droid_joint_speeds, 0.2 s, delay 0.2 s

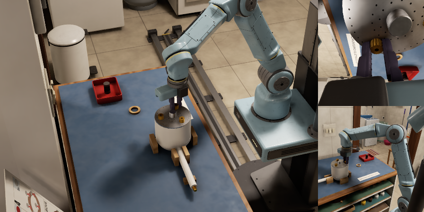R joints 1 22 31 91 -36 83 -96, 515 177 1035, 0 0 -100, 97 25 0, 16. Torso joints 427. Camera 911 1550 2172, -18 -76 -62, -97 26 -3

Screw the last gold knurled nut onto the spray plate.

[-0.29, -0.02, -0.37, -0.03, 0.15, -0.03, 1.84, 1.00, 0.000]
